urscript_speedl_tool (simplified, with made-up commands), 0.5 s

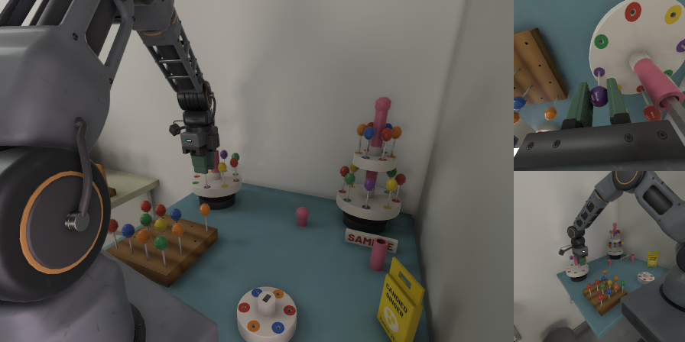R -146 246 675, 4 100 2, 40 -3 91, 22. Base. Camera 385, 0 36 93, 100 1 0

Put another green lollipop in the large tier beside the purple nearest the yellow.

speedl(in_tool([0.000, 0.000, -0.016, 0.00, 0.01, 0.00]), a=5)
rq_move(154)
set_base([0.000, 0.000, 0.000])
